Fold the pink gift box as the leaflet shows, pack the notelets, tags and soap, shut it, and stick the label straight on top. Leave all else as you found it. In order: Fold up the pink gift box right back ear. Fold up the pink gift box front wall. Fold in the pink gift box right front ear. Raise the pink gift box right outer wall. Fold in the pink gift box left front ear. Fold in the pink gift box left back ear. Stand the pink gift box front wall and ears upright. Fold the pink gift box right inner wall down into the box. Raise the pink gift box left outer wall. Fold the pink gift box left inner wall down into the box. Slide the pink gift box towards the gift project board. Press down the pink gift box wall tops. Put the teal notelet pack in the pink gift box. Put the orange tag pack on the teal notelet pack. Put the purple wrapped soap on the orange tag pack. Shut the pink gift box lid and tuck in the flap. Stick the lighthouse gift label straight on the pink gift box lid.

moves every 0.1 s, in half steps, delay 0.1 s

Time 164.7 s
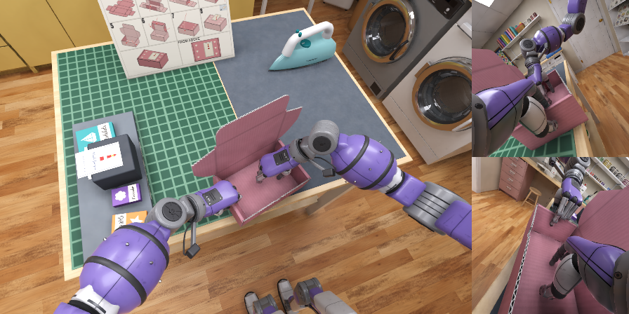C565 R536676313500600500402500479029t515516624i515577625m506544574r490540566e620632280 L507667291532593520423538448005t515468623i516441625m507456565r490458558e451596212

L496496500517500475500
Rt500498500 L497494501515500478500t505471487i506530484m500500499
L499494502510500485500
Ri500503501
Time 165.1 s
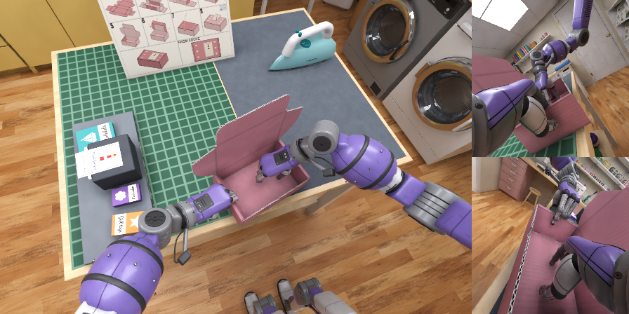C565 R536676313499600500402499479029t515516624i515577625m506544574r490540566e620632280 L506666291545585528430553452005t515468623i516441625m507456564r490457557e453601208

Rt500503500i500498501m500500499 L502496501502500496500t505470487i506531483m500499499r500500499
Rt500508500i500493500m500500497r500500497
Rt501509499i501492499 L502496501
Rt501507499i501494499m500500497r500500497
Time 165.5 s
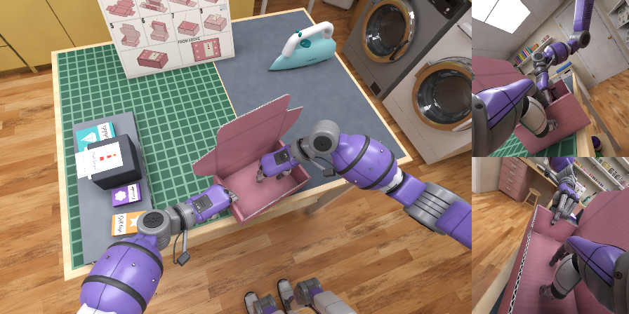C565 R536676313499600500402499479027t515518624i515576625m506544572r490540564e620632279 L506666291545585528430553453005t515468623i516441625m507455563r490457556e453602208

Rt500503500i500497500m500500497r500500497 L504498502498500504500t502484495i502517493
Ri500499500m500500497 L508500506490500515500t500501500i500501500
Rt500498500i500501500r500501499 L510500507484500523500i500499500
Rm500500501 L508500506482500527500t500500499i500498500
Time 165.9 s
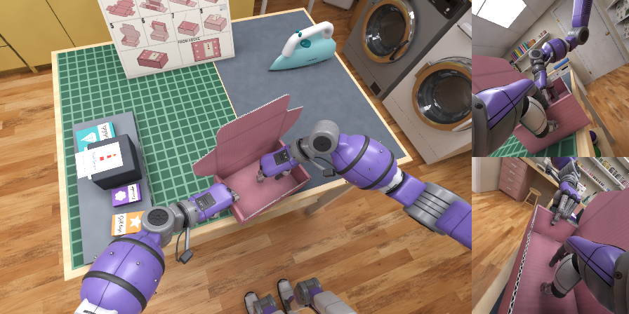C565 R536676313499600501402500480022t515522624i515574625m506544569r490540561e620632279 L507666292537590523425543450010t515472624i516439626m507455563r490457556e452598211

Rt500497500r500500501 L507506503482500529500t500499499i500498499
Rt500497501i500501501m500500502r500500502 L506508505481500531500t500500499i500498499
Ri500502501m500500502 L505506504480500532500
Rt500497501r500500502 L505506504481500531500t501499500
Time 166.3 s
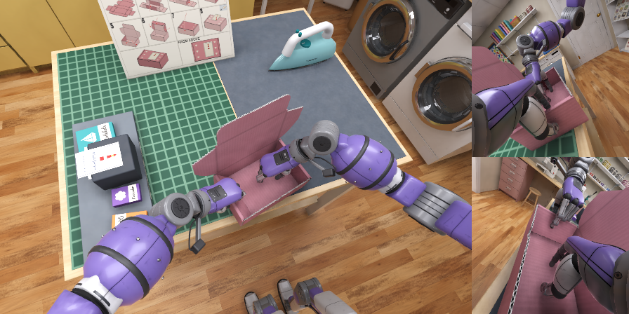C565 R536676313499600501402499480022t515521624i515573625m506544571r490541563e620632279 L508668292516598510418519446014t514473623i515435625m507455563r490457556e451588220

L505506504482500529500t501499501i500503500m499502511r500503510
Rm500500501 L503506504482500529500t501492499i501510498m499502509r500503508
L503506504482500527500t502484496i503517495m500501504r500501504
Rm500500501r500500501 L501506503483500525500t501484496m500500497r500500497e517480544
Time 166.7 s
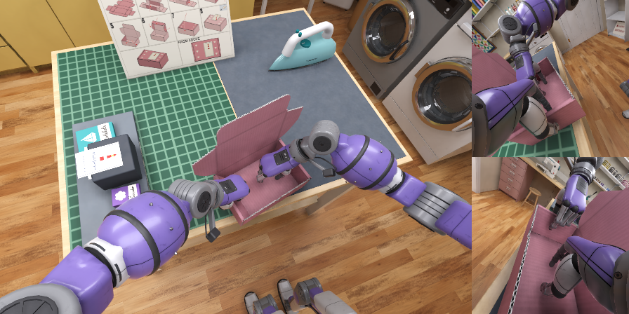C565 R536676313499600501402499480022t515522624i515574625m506543572r490541564e620632279 L508669292496600498417496445008t515471623i516440624m506457570r490460563e454577233

Rt500496501 L501504503489498519500t501488497i501509497m500500497r500500497
Lt500492499i500505499m500500497r500500497
Lt500495499i500502500m500500497r500499497
Lt500497499i500501500m500499498
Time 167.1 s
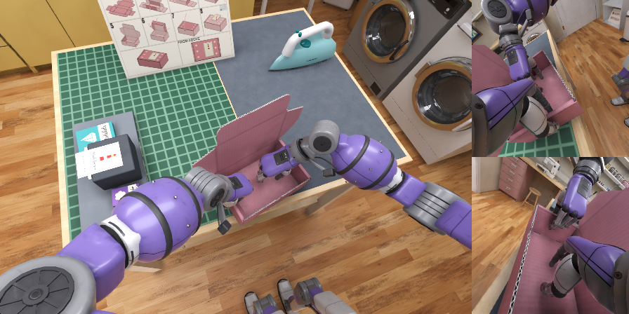C565 R536676313499600501402499480022t515522624i515574625m506543573r490541565e620632280 L508669292488599493418486445008t515471624i516439624m506457566r490459559e455576236

Lt500498499i499500500r500499499
Lt501490498i501507498m500500502r500499501
Lt502478493i503518493
Lt504468487i506529487m500499500r500499500
Li505528486m500499498r500499498
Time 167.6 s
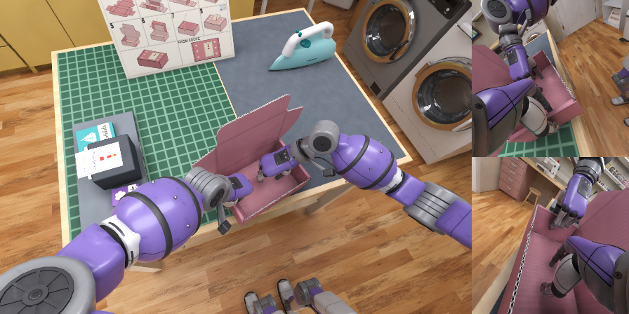C565 R536676313499600501402500480022t515522624i515574625m506543573r490541565e620632280 L508669292488599493418486445007t515470624i516440624m506456566r490458559e455576236

L497502501t504468486i506529486
L496502498m500500498
L496502498t503468486r500500499
hold
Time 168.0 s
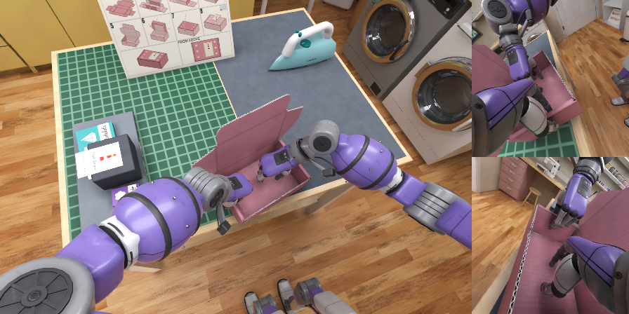C565 R536676313499600500402500480022t515522624i515574625m506543573r490541565e620632280 L508669292488599493418486445006t515469623i516440624m507455564r490457557e455576236

L495502497503500493500
L493500497511500481500
L491498496516500472500
L491496496517500468500
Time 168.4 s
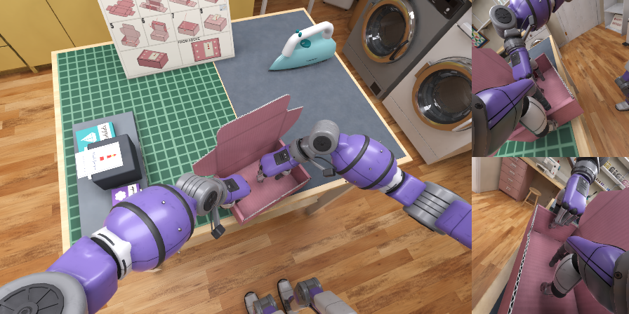C565 R536676313500600500402500480022t515522624i515574625m506543573r490541565e620632280 L507668292499600500417499444003t515467623i516442624m507455563r490457556e452580229

L495494497519500469500
L495494497520500468500
L493494497521500466500
L492494498522500464500i505524488
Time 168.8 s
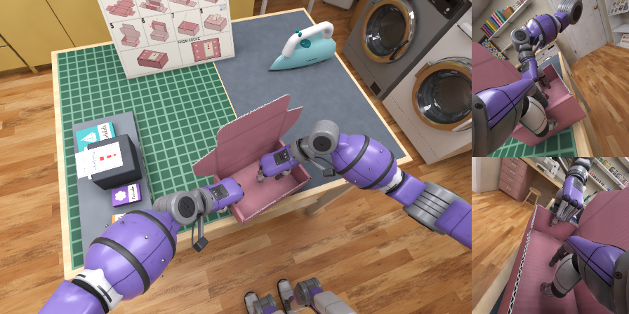C565 R536676313500600500402500480022t515522624i515574625m506543573r490541565e620632280 L507668291521597513419525446002t515466623i516444624m507455563r490457556e451590217

L492494498520498468500
L494494499519498469500
L496494500517500475500i505526486m500500499
L497494501513500477500
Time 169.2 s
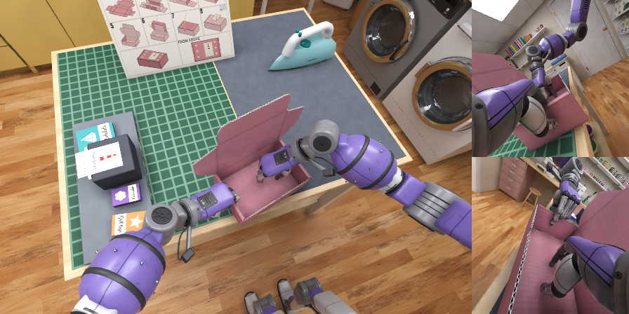C565 R536676313499600500402499479022t515521624i515573625m506543573r490541565e620632280 L507667291540588525427547451000t515464622i516445623m507455563r490457556e452599209

L497494501510500485500t504470487i505526487
hold
hold
L500494500502500496500
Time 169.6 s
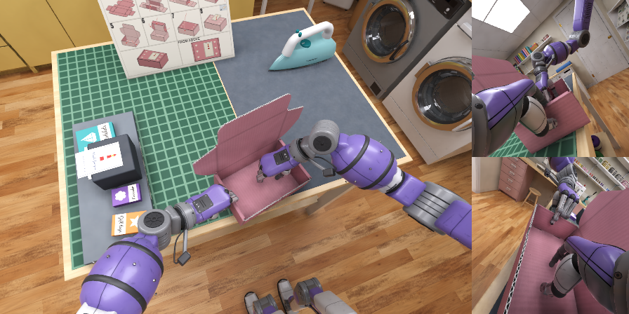C565 R536676313499600500402499480022t515521624i515573625m506543573r490541565e620632280 L506667291544585528430553452001t515465623i517444624m507455562r490457556e453601208

hold
L502496501496500503500t504473488i504523489
L504498502490500515500t503476490i503520491
L505498503483502525500t503479492i503517493
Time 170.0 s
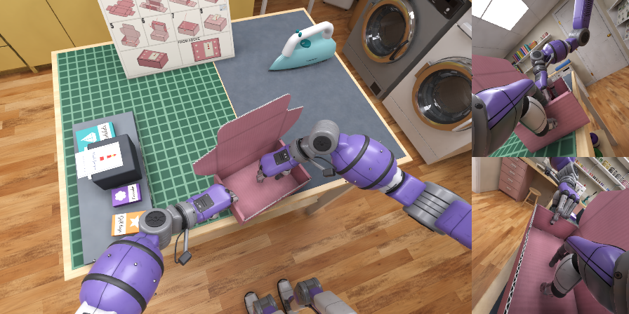C565 R536676313499600500402499480022t515521624i515573625m506543573r490541565e620632280 L507667291539589525427546450000t515465623i517445624m507455562r490457556e452599209

L507502503482502529500t502481493i502515494
L506502505481500531500t501482494i500514494
L509504504481500531500t501483494i500512495
L506504505481500531500i502511495
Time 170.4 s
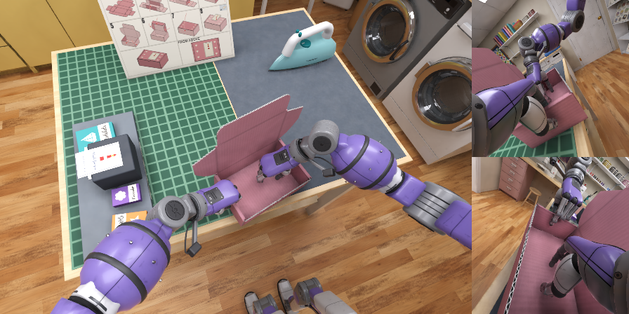C565 R536676313500600501402500480022t515521624i515573625m506543573r490541565e620632280 L507667292522597514420526446000t515465623i516446624m507455562r490457556e451592215

L506506505482500529500t502484494i502510496
L505508504486500524500i501509496
L505510504489500519500i501508497
L503512504492500512500
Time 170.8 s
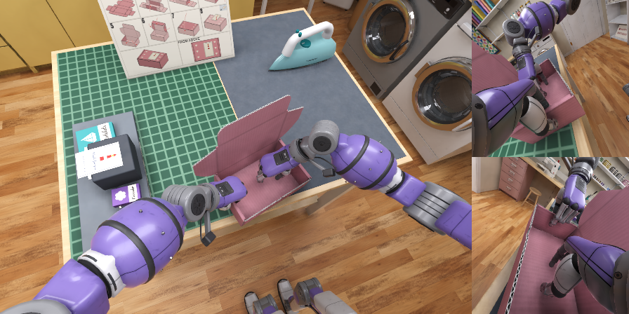C565 R536676313500600501402500480022t515521624i515573625m506543573r490541565e620632280 L508668292502600502417503444000t515466623i517447623m507455562r490457556e452580228

L503518504
L503522504i501506498
L503524504t501485495i502509496
L503526504
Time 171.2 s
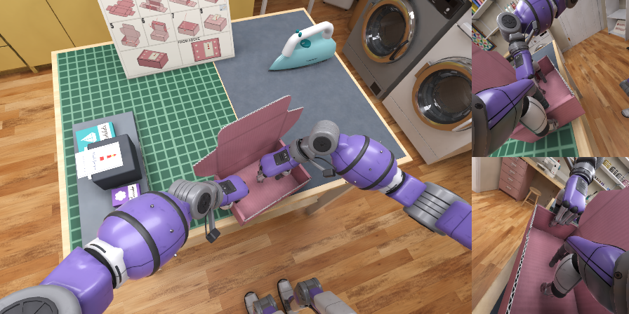C565 R536676313500600501402500480022t514521624i515573625m506543573r490541565e620632280 L508669292500600501417500444001t516467623i517448623m507454560r490457556e453580230

hold
hold
hold
L500522500t500486496i500504499
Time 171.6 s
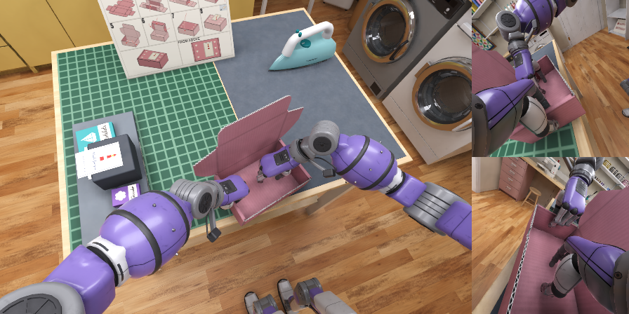C565 R536676313500600501402500480022t514521624i515574625m506543573r490541565e620632280 L508669293500600501417500444002t516469624i518450622m507454559r490457556e453580230

L502524501t500488497i499502500
Lt500490498i499500501
Lt500490498i500499500
Lt500490498i500498500m500500504
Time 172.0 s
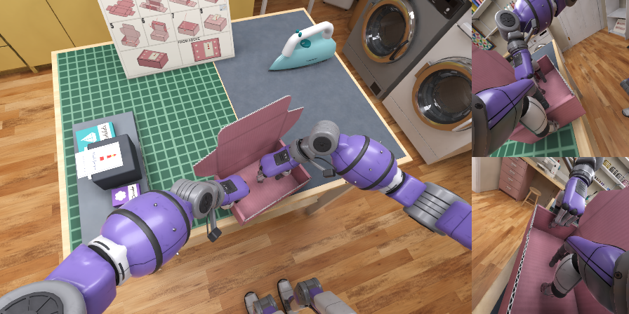C565 R536676313500600501402500480022t514521624i515574625m506543573r490541565e620632280 L508670293499600501417500444004t516471624i517449623m507455559r490457556e453580231

Lt500491498
Li499498501m500500505
Lr500500501
Lt500491498m499501506
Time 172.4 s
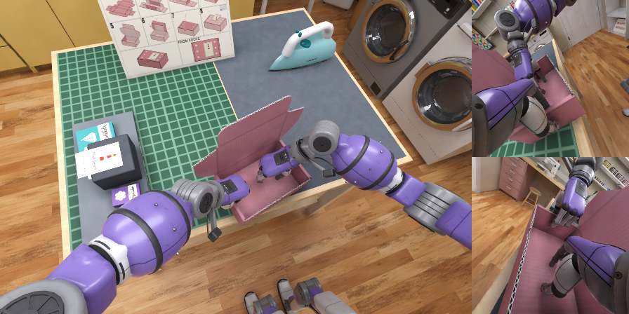C565 R536676313500600501402500480022t514521624i515574625m506543573r490541565e620632280 L508670293499600501417500444005t516471625i517447624m507455559r490457557e453580231

Lt500492498r500501501
Lm500501506r500501501
hold
Li500499500m500501507
Lr500500501
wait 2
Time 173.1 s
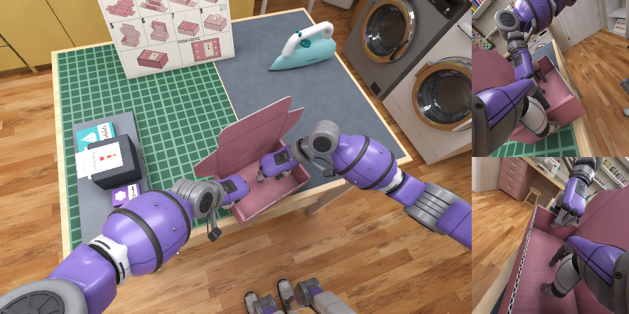C565 R536676313500600501402500480022t514521624i515574625m506544573r490541565e620632280 L508670293499600501417500444006t516471624i517446624m507455560r490458558e453580231

hold
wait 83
R504498500t500499500i500499500 L496508494
R506478501t501507499i501492499 L495498493t500484496i501508497m500501507r500500501
R505440504t502520496i503479496m500500498r500500498 L496498494t502473490i503519491
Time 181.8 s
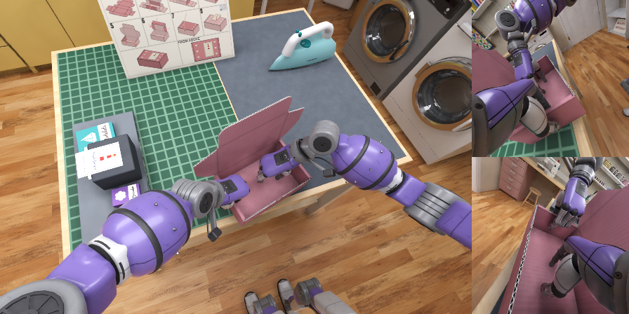C565 R537676312500600500402500479024t515520624i515574625m506544573r490541565e621632280 L508669293499600501417500444005t516470624i517445624m507455562r490458559e453580230

R506412505t503531490i504470490m500500497r500500497 Lt504466485i505525486m500500502r500500499
R518408509500494500500t500496501i499504501m500500502r500499501 L500504496m500500499r500499498
R531422515498488499500t499486504m500500502 Lt504468485i503525486r500499497
R553452528498476499500i498516505r500500503 Lt504468485m500500499
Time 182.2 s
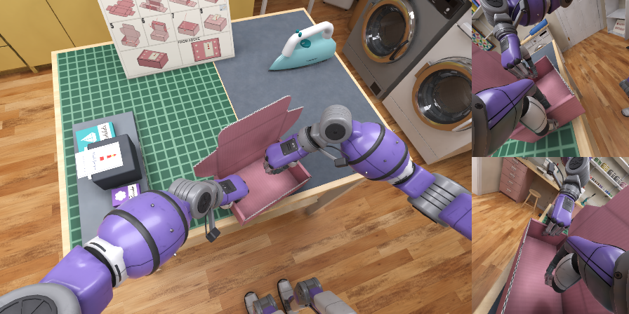C565 R540658314500600501403500477000t516536621i516558622m506543572r490540564e623626286 L508669292499600501417500444000t515466624i517448623m507455564r490457558e453579230

R559478530498472499500m500500501
R536496517497482501500 Li505525485
R509502504
hold
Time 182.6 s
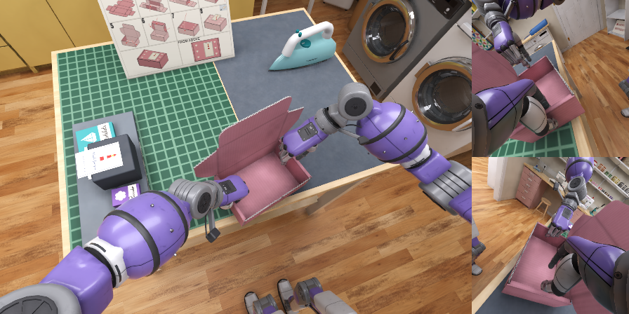C565 R548653319499600500407499463017t515524625i515569626m507543574r490540566e627623288 L508669292500600500417500444000t515466624i517448623m507455563r490457556e453580229

hold
R507500503500496500500 L499500502
R516504508500492500500
R525528512500482500500
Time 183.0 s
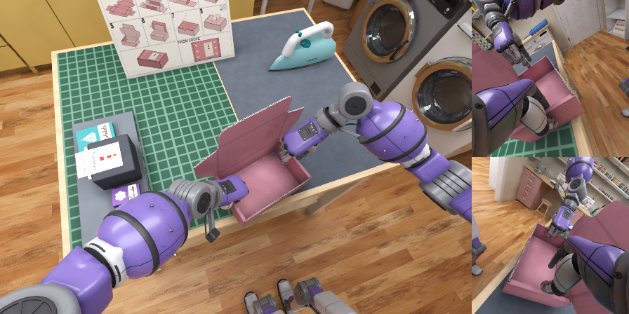C565 R549653319499600500408500462017t515524625i515569626m507543574r490540566e627622289 L507668292500600500417500444000t515466624i517448623m507455563r490457556e453580229

R531556513500476500500
R522562509498482499500
R510554503 L500502500
R500542500501498498500
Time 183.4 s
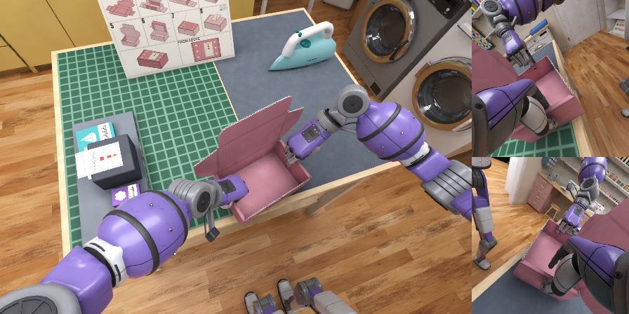C565 R554663321499600499413499450017t515524625i515569626m507543574r490540566e627623288 L508669292500600500417500444000t515466624i517448623m507455563r490457556e453580229

R500532500
R500520500
hold
Rm499500503
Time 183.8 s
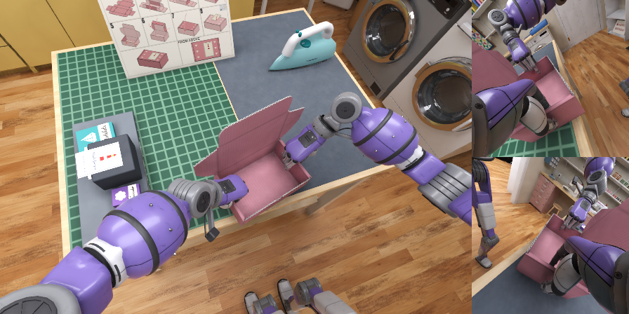C565 R554667321500600500413500450017t515524625i515569626m507543571r490540566e626624287 L507668292500600500417500444000t515466624i517448623m507455563r490457556e453580229

hold
R503508499
Rm500501504
Rm500501505 L499500497
hold
Rm500501506
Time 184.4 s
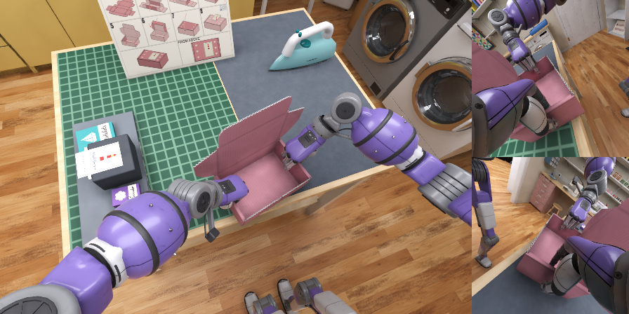C565 R554667321500600501413500450018t515524625i515569626m506544572r490540566e626624287 L508669292500600500417500444000t515466624i517448623m507455563r490457556e453580229

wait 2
R501510498t500506500i500495500m500500503 Lt506470487i505524487
Rm500500502 L496500498t505472488i504522488
Ri500494500
Rt500505500i500494500 Lt505474489
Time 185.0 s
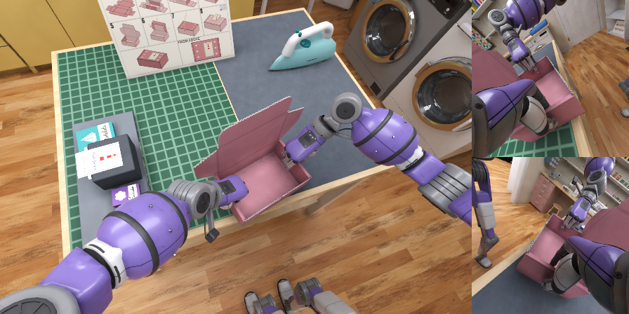C565 R554667321500600501413500450010t515529625i515565626m507543571r490540566e626624287 L507669292500600500417500444000t515465623i517447624m507455563r490457556e452580229

Ri500494500 Li504522488
Rt500505500i501494500 L498500499t505475489
Rt500505500i501494500
R501508498t500503500i501494500
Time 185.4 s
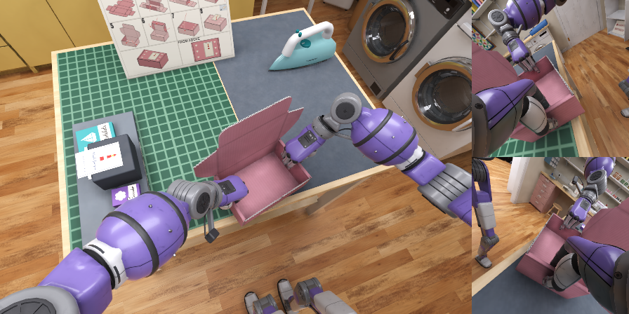C565 R554667321500600501413500450002t515533625i516558626m507543571r490540566e626624287 L507669292500600500417500444000t515465623i517447624m507455563r490457556e452580229

Rt500500499i501494500 Lt504476490
Rt500507498i501494498 L497500501
Rt501518494i502484493m500500501r500500498
Rt503528489i505476487m500500498r500500497
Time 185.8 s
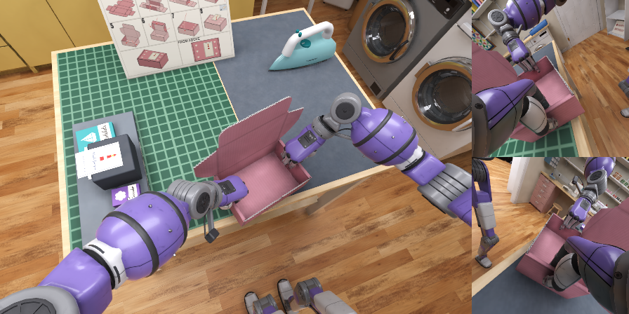C565 R554667321500600501413500450000t515535624i516554626m507544571r490540566e626624287 L507668292500600500417500444000t515466624i517447624m507455563r490457556e452580229

R503502499t503530487i505474486m500500497 L497494501
R503494499m500500497r500500497 L498488499
R500482500i505474486m500500497r500500497 L498480499
R503476499500502500500i505473486m500500497 L501476503
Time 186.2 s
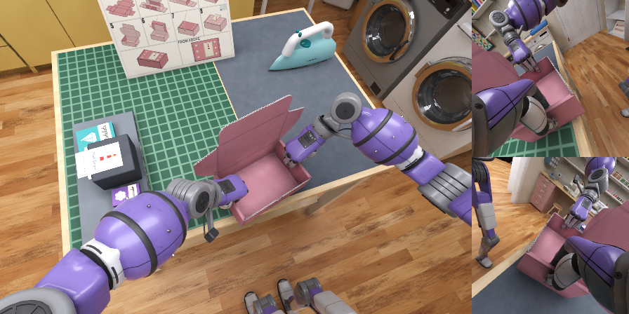C565 R554666321500600500413500450000t515537624i517555625m507544567r490540562e626624288 L507666292500600500417500444000t515466624i517447623m507455563r490457556e452578228

R516480499500510500500t503527488m500500497r500500497 L509478513500508500500
R531488495500518500500 L515488525500518500500
R537492493500520500500m500501497r500501497 L520492532500522500500
R538492494500522500500 L520492532500522500500
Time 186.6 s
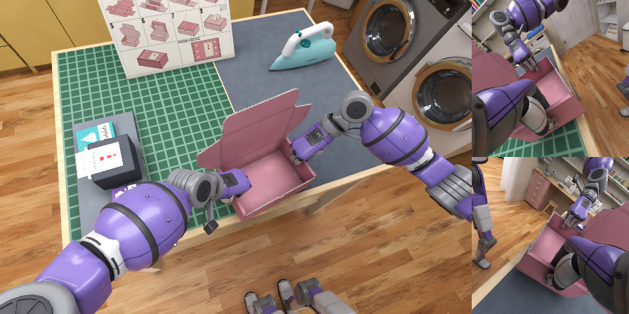C565 R559663320500600501409500459000t515536624i516554625m507544564r490541559e633625285 L510663296500600500412500453000t515466624i517448623m507455563r490457556e454579232

R537494493500522500500 L520492532500522500500
R534494494498520499500r500501498 L519494529500520500500
R522496495 L513496520500512500500
R509498500500504500500 L505498507500504500500
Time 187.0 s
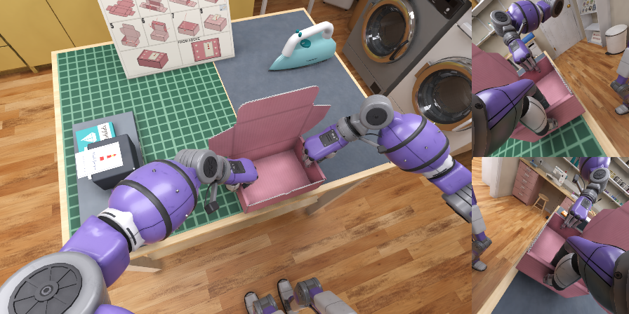C565 R565661319500600500404500472000t515536624i516555625m507545563r490542557e640625282 L513661302500600500406500465000t515466624i517448623m507455563r490457556e457581238

R501502498
R498502499500500500500
hold
R500500500
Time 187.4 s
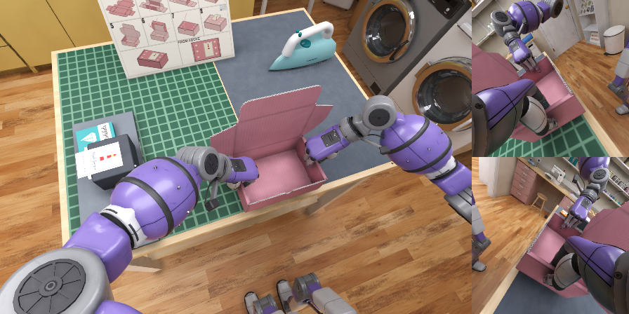C565 R565661319500600500404500472000t515536624i516555625m507545563r490542556e641625281 L513661302500600500406500465000t515466624i517448623m507455563r490457556e457581239

B500501500
B499505498
B499511497
B498517495
B498522494
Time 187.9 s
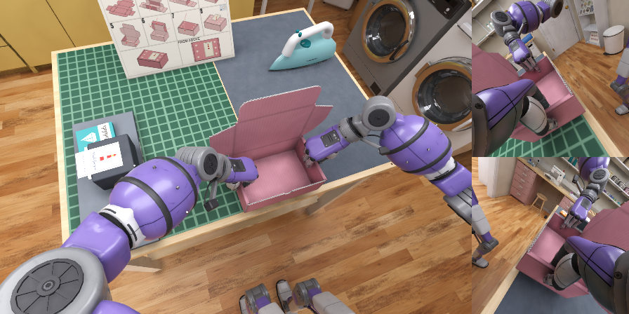C565 R564661318500600500404500473000t515536624i516555625m507545563r490542556e638625279 L512661301500600500406500466000t515466624i517448623m507455563r490457556e454581238

B497527492
B497530491
B497533490
B497536489
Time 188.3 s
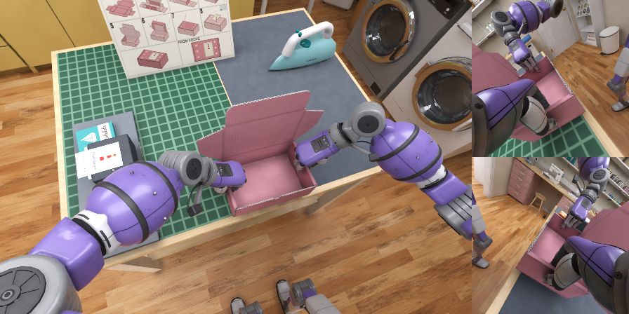C565 R556661314500600500403500475000t515536624i516555625m507545563r490542556e629625273 L503661298500600500405500468000t515466624i517448623m507455563r490457556e443581236

B496538488
B496538488
B496537489
B497535490
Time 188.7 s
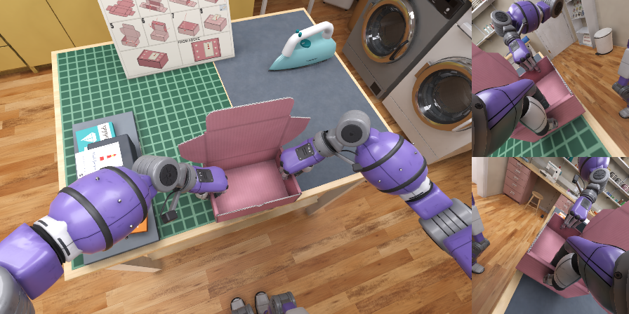C565 R544661308500600500402500478000t515536624i516555625m507545563r490542556e616625264 L491661294500600500404500471000t515466624i517448623m507455563r490457556e430581234

B497533490
B497530491
B497525492
B498521494
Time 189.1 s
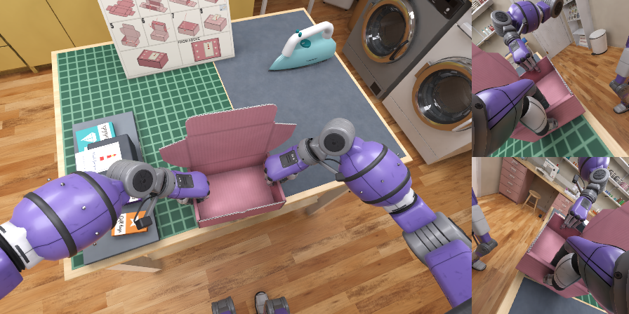C565 R535661303500600500402500481000t515536624i516555625m507545563r490542556e606625258 L481662291500600500403500474000t515466624i517448623m507455563r490457556e419581233

B499515495
Lt505476490 B499510497
hold
B500503499
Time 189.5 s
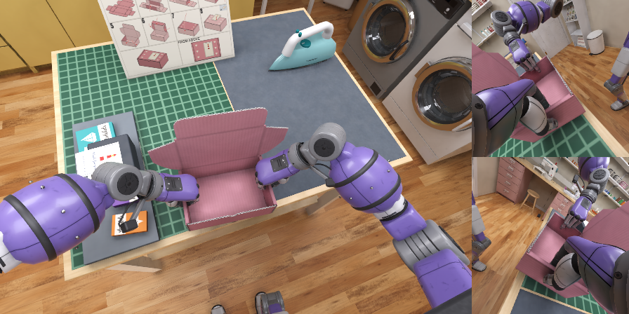C565 R530661302500600500402500482000t515536624i516555625m507545563r490542556e602625256 L477662290500600500403500475000t515466624i517448623m507455563r490457556e415581233

B500507498
B501514497
B501520495
B501525494
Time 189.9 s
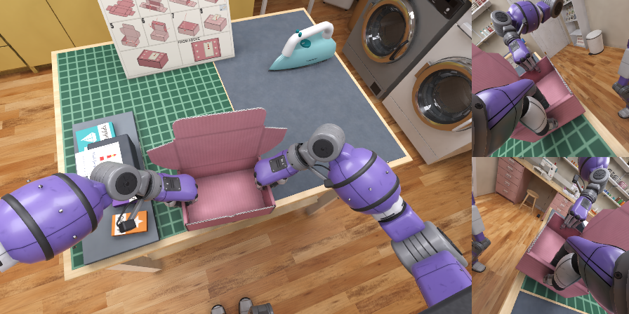C565 R528661301500600500402500483000t515536624i516555625m507545563r490542556e598625254 L474661289500600500403500476000t515466624i517448623m507455563r490457556e410581233

B501528493
B501532492
Rt504528488r500501500 B502534490
B502536490
